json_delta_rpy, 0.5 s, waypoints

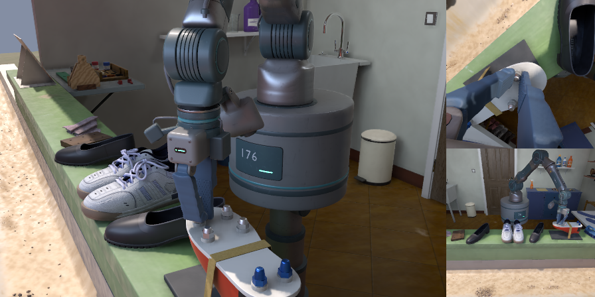R 583 176 143, -1 -1 -100, -97 -25 1, 12. Base. Camera 1060 598 470, -74 -59 -33, -62 79 -1

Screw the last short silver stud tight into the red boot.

{"arm": {"position": {"x": 1.3, "y": 6.1, "z": -1.6}, "rotation": {"roll": -0.4, "pitch": -0.5, "yaw": -62.6}, "grip": 0.10}, "base": {"forward": 0.3, "left": 0.0, "turn_left": 0.0}}
